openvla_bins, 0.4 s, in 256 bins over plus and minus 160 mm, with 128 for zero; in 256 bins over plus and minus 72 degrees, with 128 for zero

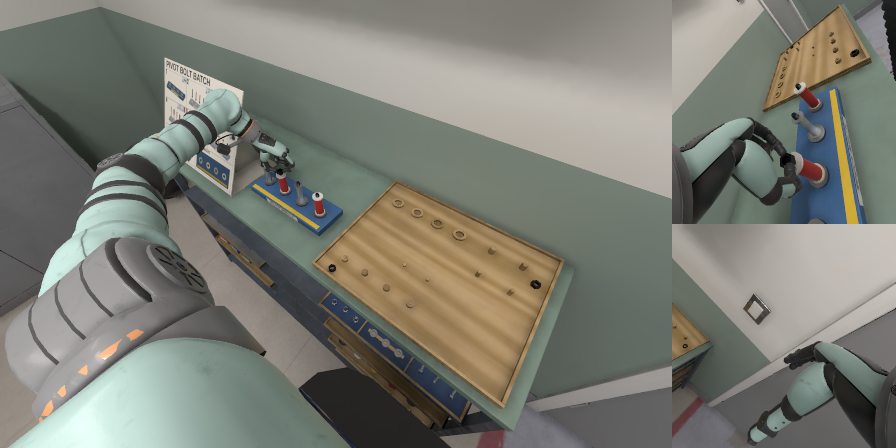R 509 46 19, 6 63 77, 64 -62 46, 81, tips 13 -10 103, 18 89 104, 3 90 105. L -152 -142 754, 6 63 78, -100 0 7, 6, tips 15 -25 90, 15 -52 92, 5 -37 53. Base. Head 40 47. Camera 581, -6 -63 -78

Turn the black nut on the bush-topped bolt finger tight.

128 128 128 128 128 128 255 128 128 128 128 128 128 128 128 128 128 128 128 128 128 128 41 128 131 128 128 124 128 128 128 128 128 128 128 128 128
